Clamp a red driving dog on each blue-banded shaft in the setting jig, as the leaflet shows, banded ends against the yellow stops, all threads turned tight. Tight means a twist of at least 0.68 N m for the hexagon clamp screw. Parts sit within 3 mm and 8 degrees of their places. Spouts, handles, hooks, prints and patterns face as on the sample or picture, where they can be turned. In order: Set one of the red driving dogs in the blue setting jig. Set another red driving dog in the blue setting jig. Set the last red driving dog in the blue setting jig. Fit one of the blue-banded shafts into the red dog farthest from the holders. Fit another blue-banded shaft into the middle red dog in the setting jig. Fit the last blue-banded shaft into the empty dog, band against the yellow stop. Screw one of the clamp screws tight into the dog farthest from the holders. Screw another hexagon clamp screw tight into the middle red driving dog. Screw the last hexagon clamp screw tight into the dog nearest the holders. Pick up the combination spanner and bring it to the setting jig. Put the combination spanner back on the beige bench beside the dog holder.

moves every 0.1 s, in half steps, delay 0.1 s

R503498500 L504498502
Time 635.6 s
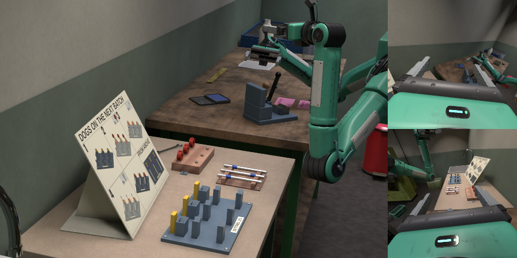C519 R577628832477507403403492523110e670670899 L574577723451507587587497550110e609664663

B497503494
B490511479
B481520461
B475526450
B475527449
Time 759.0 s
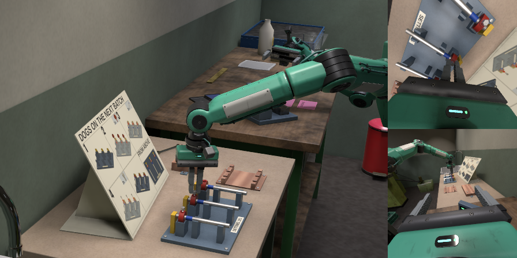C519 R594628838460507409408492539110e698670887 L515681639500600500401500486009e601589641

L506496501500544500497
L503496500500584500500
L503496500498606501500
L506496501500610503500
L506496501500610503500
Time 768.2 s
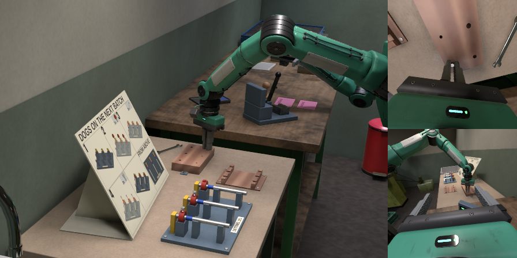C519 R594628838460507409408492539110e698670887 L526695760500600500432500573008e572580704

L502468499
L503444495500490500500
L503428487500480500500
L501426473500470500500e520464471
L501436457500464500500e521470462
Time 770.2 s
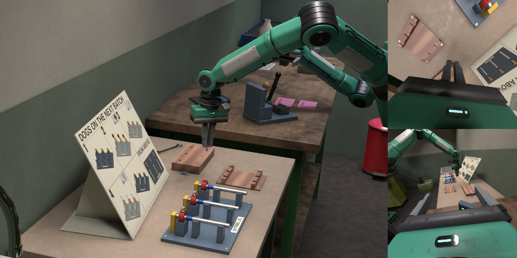C519 R594628838460507409408492539110e698670887 L524671702500600501406500467008e593564666

L500498425500462500500
L500498425499462498500
L500498425499460498500
L501500426498460501500
L501504426498462501500
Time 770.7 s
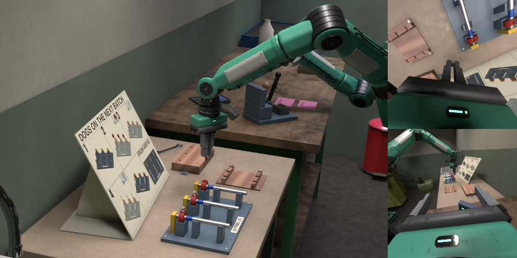C519 R594628838460507409408492539110e698670887 L523671681500600500424500435008e597565658

L500508425500466500500
L501514429500470500500
L502518449500480500500
L501518470
L503510487
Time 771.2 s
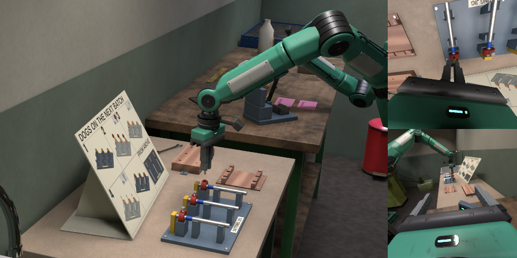C519 R594628837460507409408492539110e698670887 L522675665500600501442501418008e600567653

L503502497
hold
hold
hold
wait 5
L503504500498500501500
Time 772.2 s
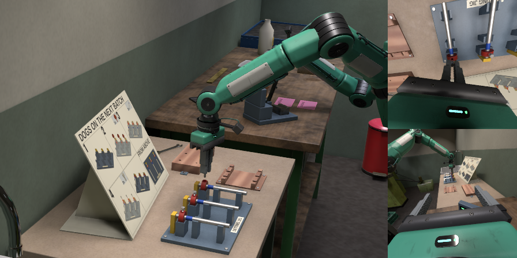C519 R594628838460507409408492539110e698670887 L522676664500600500442500418008e599569653

L504512502
L504514502
L503514500
L503512500
L503510500500508500500
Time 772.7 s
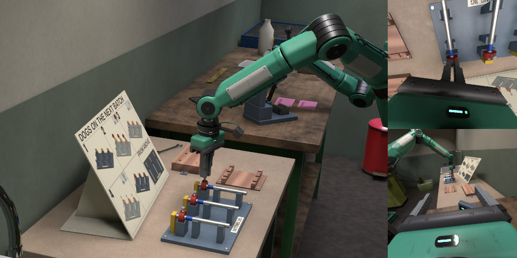C519 R594628838460507409408492539110e698670887 L522680664500600500442500418008e598570653

L503504500498544501500
L503498500498584501500
L502498499498604501500
L502498499500608500500
L503498500500608500500
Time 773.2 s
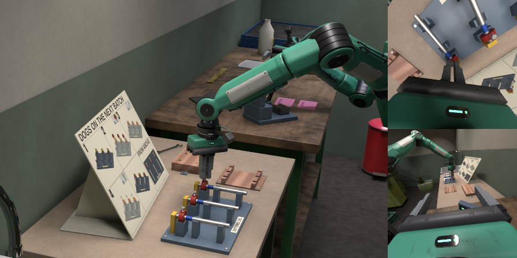C519 R594628838460507409408492539110e698670887 L522681664500600499406499466008e600575649

L503498500498606501500
L503498500498606501500
L503498500498608501500
L502498499500608500500
L503498497500608500500
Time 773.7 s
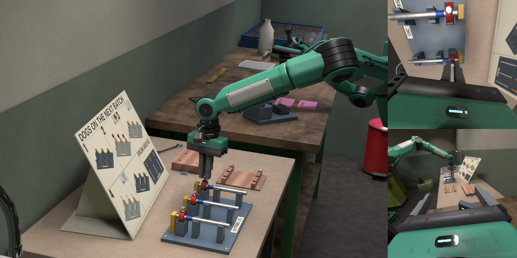C519 R594628838460507409408492539110e698670887 L522681664500600499419500559008e602583642

L504498499501608502500
L504498499500608503500
L503498500498608501500
L503498500498608501500
L504498499498608501500
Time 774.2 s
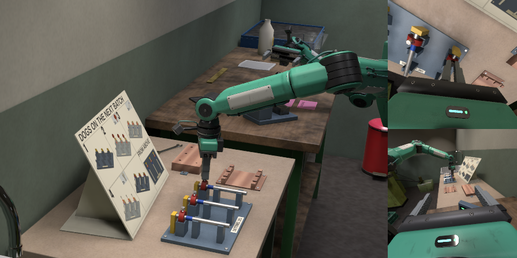C519 R594628838460507409408492539110e698670887 L522681664500600500505500600008e605590638

L503498497498608501500
L503498497498608501500
L503498497498606501500
L503498497498606501500
L503498497498608501500
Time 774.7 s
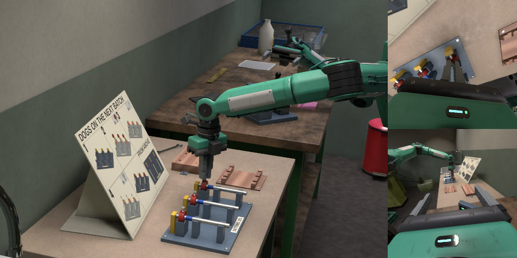C519 R594628838460507409408492539110e698670887 L522681664499600500586501552008e606594636

L503498497498608501500
L503498497497608500500
L503498497497608500500
L503498497498608501500
L503498497498608501500
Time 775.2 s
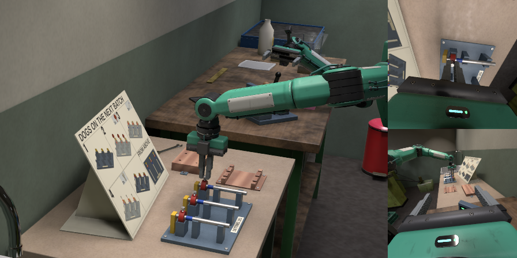C519 R594628838460507409408492539110e698670887 L522681664500600500590500457008e607598634

L503498497498608501500
L503498497498606501500
L503498497498600501500
L503498497498566501500
L503498497498528501513
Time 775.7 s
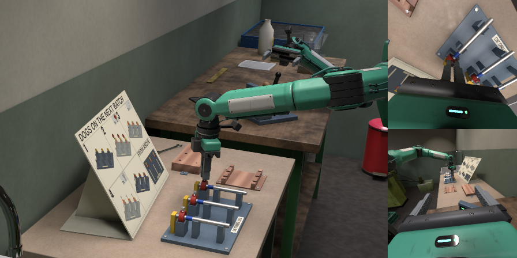C519 R594628838460507409408492539110e698670887 L522681664500600500519500402008e607600634

L503498497498500501500
L503498500498480501500
L504496502500444500500
L506496501500412500500
L506496501501394502500e495492504
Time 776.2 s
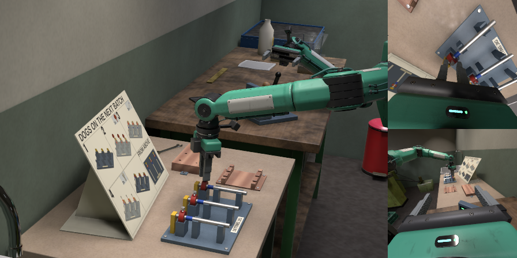C519 R594628838460507409408492539110e698670887 L522681664500600499540500408021e607600634

L506496501501392502500
L506496501500392500500
L504496499500392500500
L503496500501390502500
L504498499501390502500
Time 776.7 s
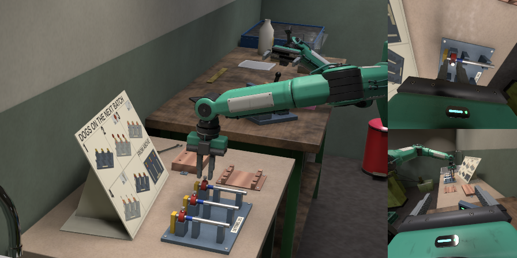C519 R594628838460507409408492539110e698670887 L522681664500600499599500483021e606598635

L506498501500392500500
L506496501500392500500
L503496500501392502500
L503496500501392502500
L506496501501392502500
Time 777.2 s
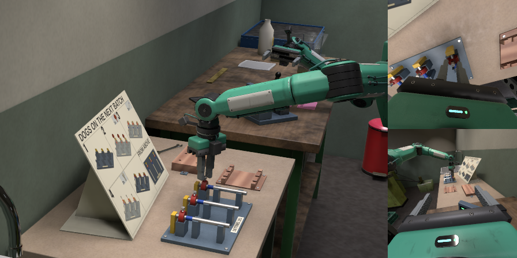C519 R594628838460507409408492539110e698670887 L522681664499600499568501573021e606595636

L506496501500390500500
L504496499502390499500e492480512
L503498500501392502500
L504498502500392500500
L506496501500392500500
